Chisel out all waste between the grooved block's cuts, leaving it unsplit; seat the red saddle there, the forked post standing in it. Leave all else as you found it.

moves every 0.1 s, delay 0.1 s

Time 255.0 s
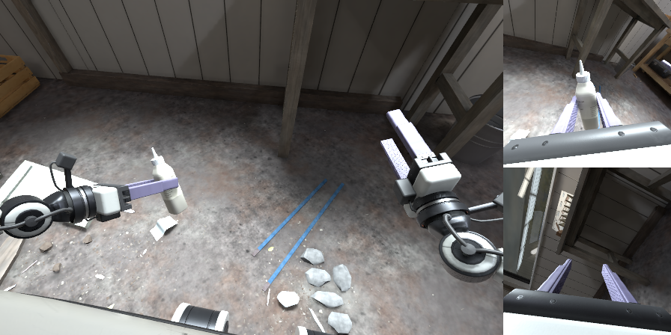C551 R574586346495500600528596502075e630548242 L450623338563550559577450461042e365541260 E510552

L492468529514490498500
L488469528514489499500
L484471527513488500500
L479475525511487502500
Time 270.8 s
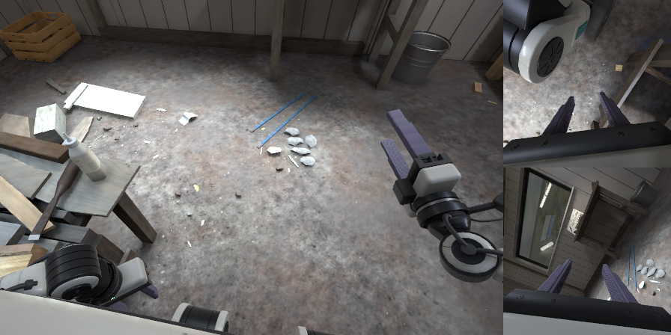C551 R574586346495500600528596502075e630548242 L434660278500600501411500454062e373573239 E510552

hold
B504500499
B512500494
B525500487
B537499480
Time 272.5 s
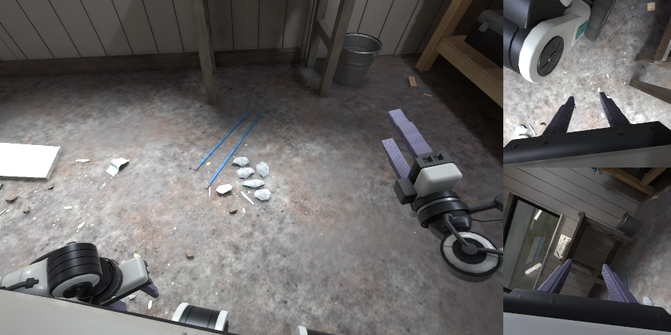C551 R574586346495500600528596502075e630548242 L434660278500600500411500454062e373573240 E510552

B499500513
B500500522
L499500499 B500500531
R499500500 B500500539
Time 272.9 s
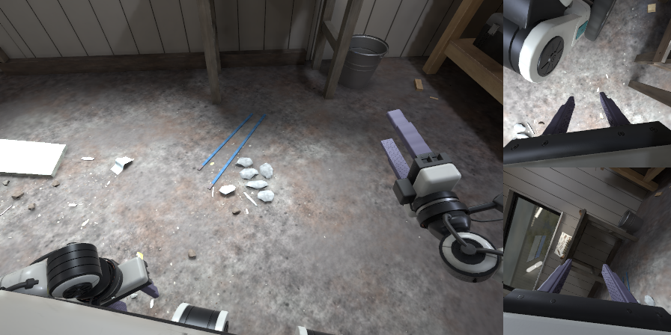C551 R574586347495500600528596502075e630548242 L434660278500600501411500454062e373573239 E510552

L500500500500499500500 B500500547
R499500501 L500500500 B501500554
B501500560
B500500566
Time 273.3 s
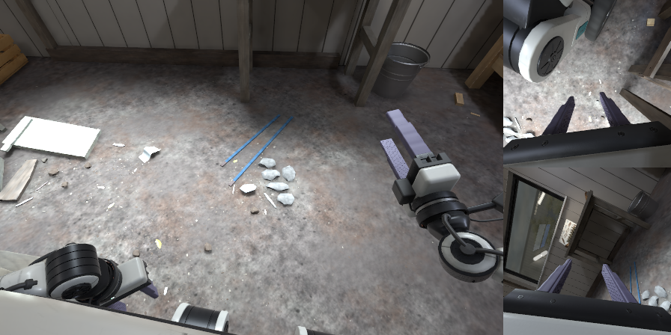C551 R573586347495500600528596502075e630548242 L434660278500600501412500453062e373573239 E510552

B500500572
B500500576
B500500578
B500500580
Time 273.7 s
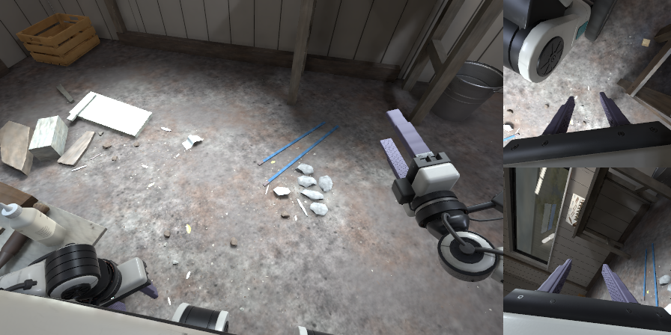C551 R573586347495500600528596502075e630548242 L434660278500600500412500453062e372573239 E510552

R499500500 B500500581
B500500582
B500500581
B500500578
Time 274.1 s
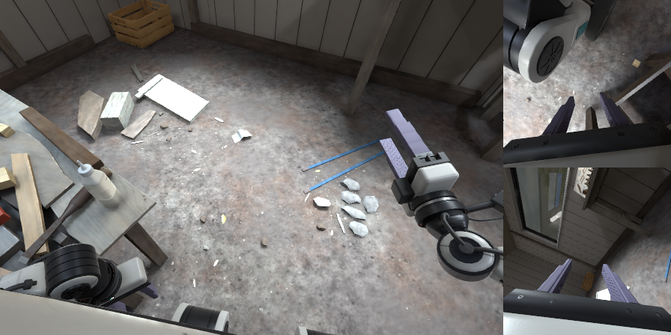C551 R573586347495500600528596502075e630549242 L434660278500600501412500453062e372573239 E510552

B500500574
B500500571
B500500566
R501500500 B500500560
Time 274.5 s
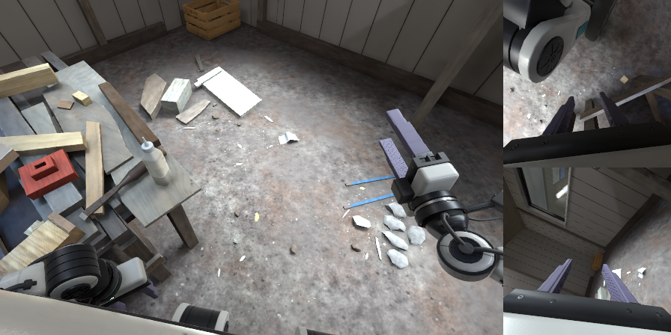C551 R573586347495500600528596502075e630549242 L434660278500600501412500453062e372573239 E510552

B500500553
B500500546
R500500499 B500500539
B500500530
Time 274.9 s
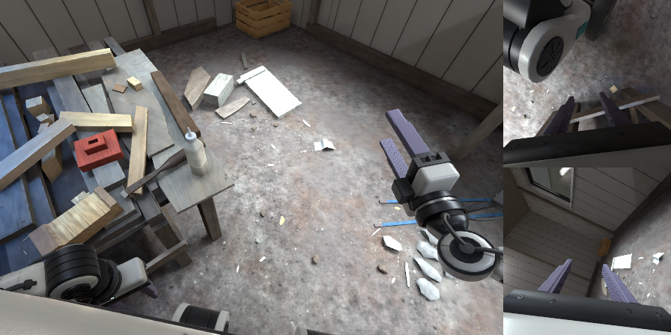C551 R573586347495500600528596502075e629549244 L434660278500600501412500453062e372573237 E510552

R501500499 B500500521
B500500512
R501500499 L501500501
hold
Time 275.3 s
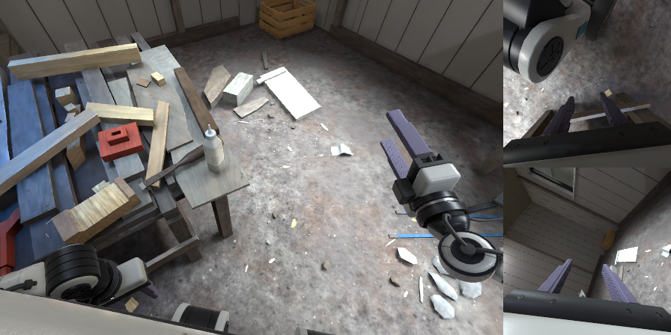C551 R574586347495500600528596502075e630548242 L434660278500600501412500453062e372573239 E510552

L500500500
hold
hold
L485516499503495502500
L470533498505490504500
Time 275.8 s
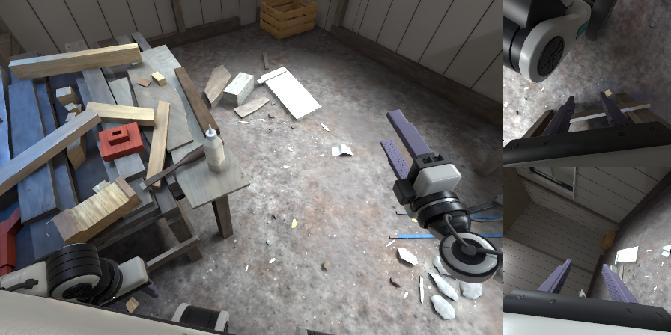C551 R574586346495500600528596502075e630548241 L434660278500600501412500453062e373573239 E510552

L464539498506489505500
L464538498507489505500
L464538498507489505500
L466540498507489505500
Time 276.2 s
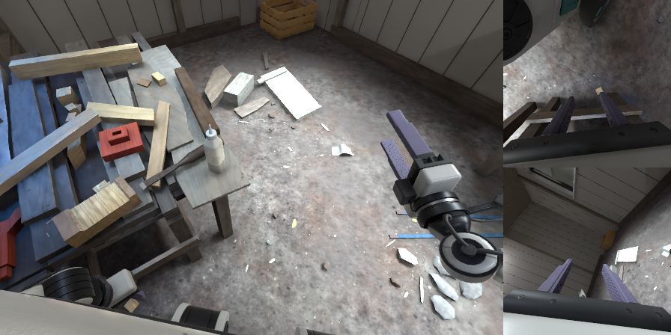C551 R574586346495500600528596502075e630548241 L420676278492599508420499440062e373572232 E510552

L471542500507491505500
L475544502507494506500
L481547506507496507500e526530492
L487548507507498507500
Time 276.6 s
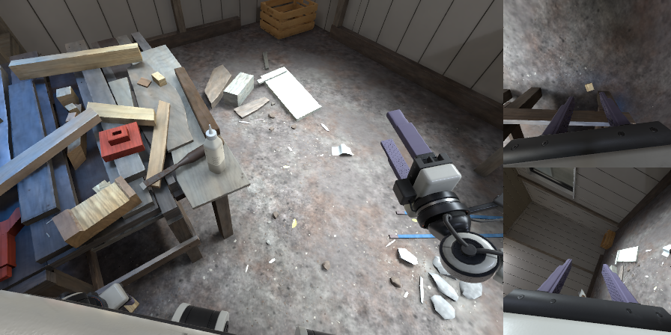C551 R574586346495500600528596502075e630548241 L407694278483597517429500430062e379580224 E510552

L491547508506499506500
L493546507505500506500
L494544507505500505500
L494541507505500504500
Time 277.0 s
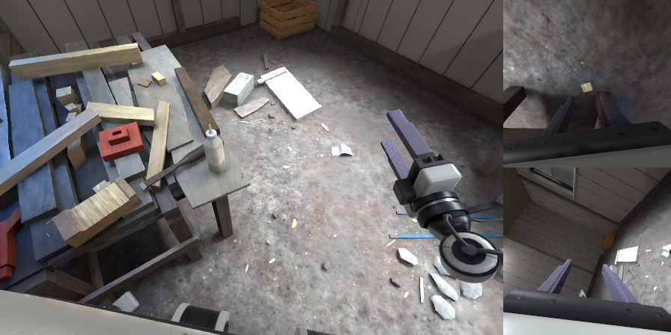C551 R574586346495500600528596502075e630548241 L402715281474593525430500428062e394594224 E510552

L494536507503500503500
L494531507502500502500
L492525508
L492519506500500501500
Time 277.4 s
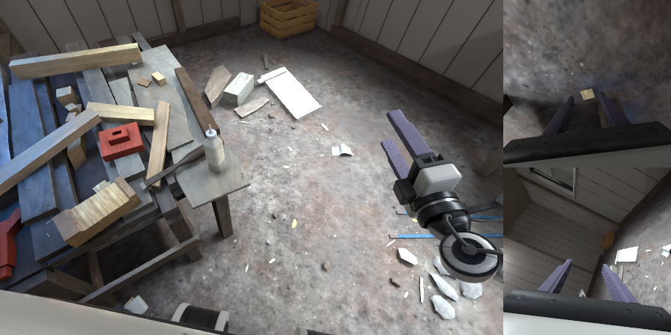C551 R574586346495500600528596502075e630548241 L399730284470591529430500428062e409604230 E510552

L495510504
hold
hold
hold
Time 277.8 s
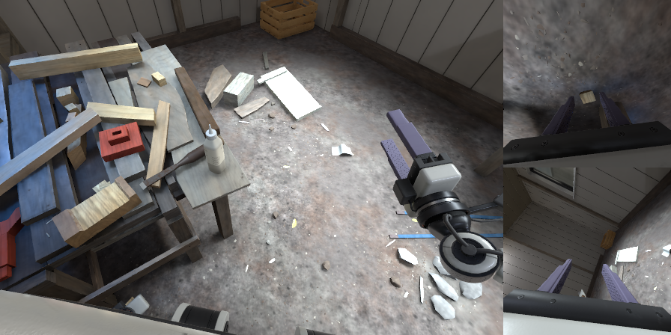C551 R574586346495500600528596502075e630548241 L397737286469590530430500428062e414607236 E510552

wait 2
L496504502500498500500
L494507505500497500500
L494508506500497500500
L495508503500497500493
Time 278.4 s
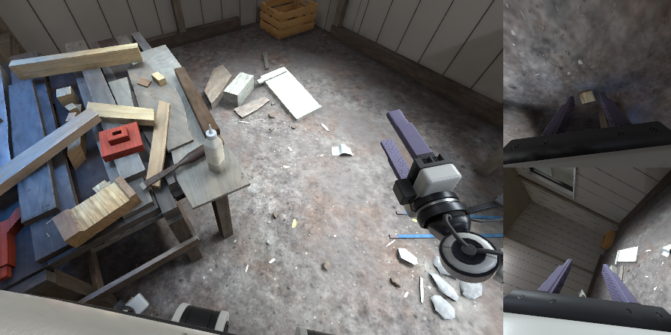C551 R574586346495500600528596502075e630548241 L396738287469590529431500427062e416607239 E510552

L498507502
L500506501
L501504500
hold
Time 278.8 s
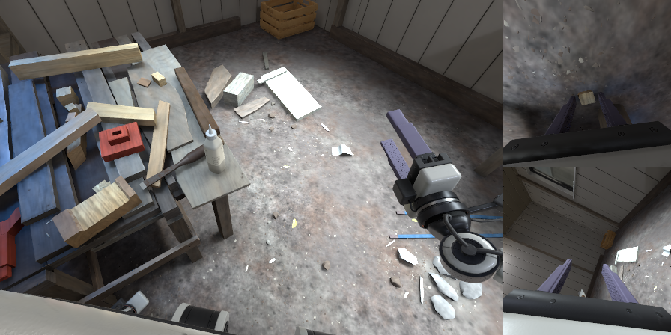C551 R574586346495500600528596502075e630548241 L394741288468590529434500425055e422608247 E510552

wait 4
L500500500500500500460
L500500500500500500460
L500500500500500500460
hold
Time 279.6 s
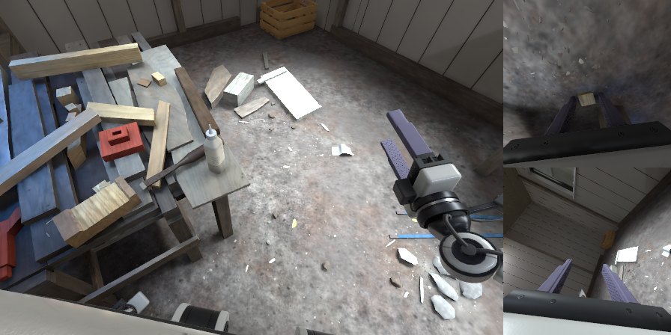C551 R574586346495500600528596502075e630548241 L394741288468590528434500425055e423609248 E510552

hold
L500500500500500500464
hold
hold
hold
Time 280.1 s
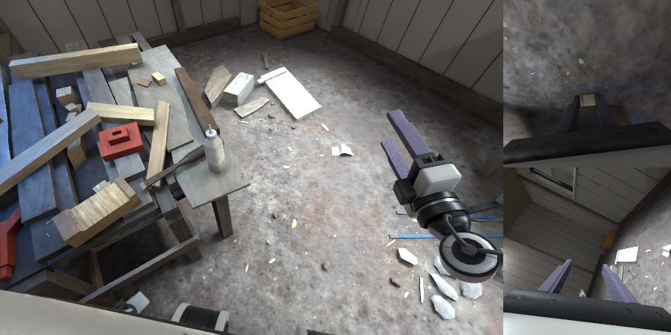C551 R574586346495500600528596502075e630548241 L395741288468590528434500425035e423609248 E510552

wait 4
L503494498500501500500
L506488495500503500500
L507482492500504500500
L509478492e471489465
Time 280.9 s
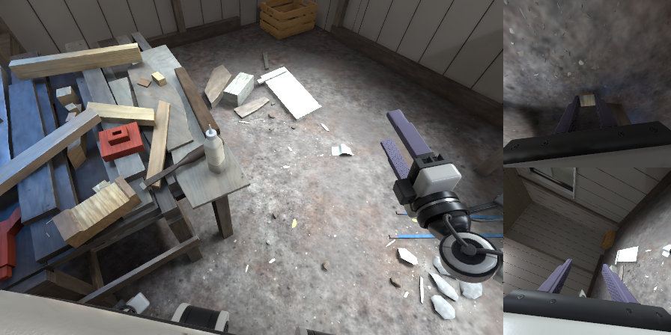C551 R574586346495500600528596502075e630548241 L396738287468590529432499427035e419608241 E510552

L510470491500502499500e467484467
L510462490498501498500
L509455491497500496500
L508451493496500495500
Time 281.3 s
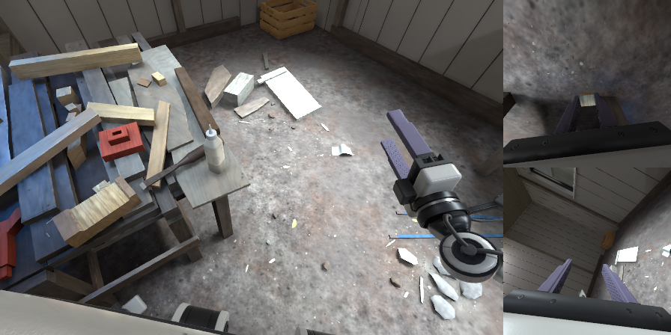C551 R574586346495500600528596502075e630548241 L401724282471592528430500428035e405601226 E510552

L507449493495500494500e458467490
L508449492494500494500e460466498
L512449493493501493500
L517450495493503493500
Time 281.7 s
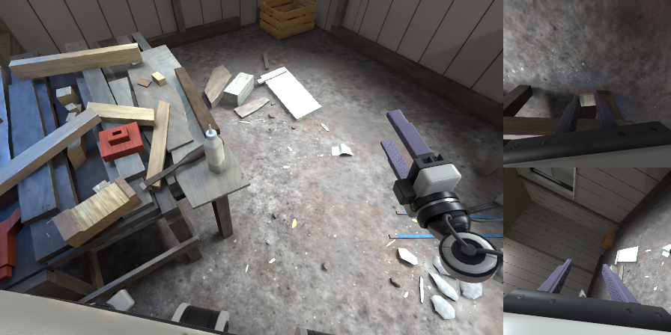C551 R574586346495500600528596502075e630548241 L405701279480596520430500429035e387588221 E510552

L525454498492506494500
L532458502492509494500
L536461506493511494500
L539464507493513495500
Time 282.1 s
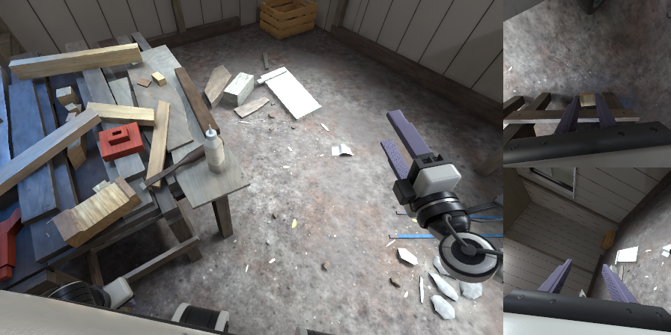C551 R574586346495500600528596502075e630548241 L417681278491599511422499437035e377577225 E510552

L540466508493513495500e499505526
L539467507493513495500
L525478505495509496500
hold
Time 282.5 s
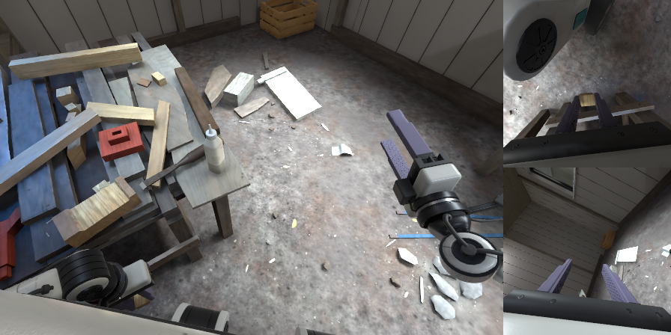C551 R574586346495500600528596502075e630548241 L433667280499600502412500453035e376578235 E510552

L501500501
hold
hold
R500496500e500495500 L500496500e500496500
R500488500e500488500 L500488500e500488500
